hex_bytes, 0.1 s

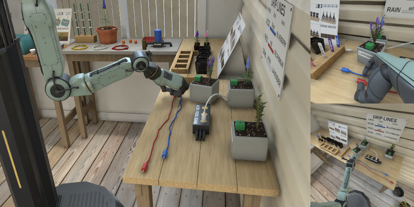R 65 552 1273, 10 86 50, 97 2 -23, 14, tips 23 33 129, 23 80 130, 8 52 90, -14 48 80. Base. Camera 1385, -2 43 90, 100 5 0

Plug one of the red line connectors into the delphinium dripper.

7F180081C800800800DF4800800800800800800800800800800800800800800800
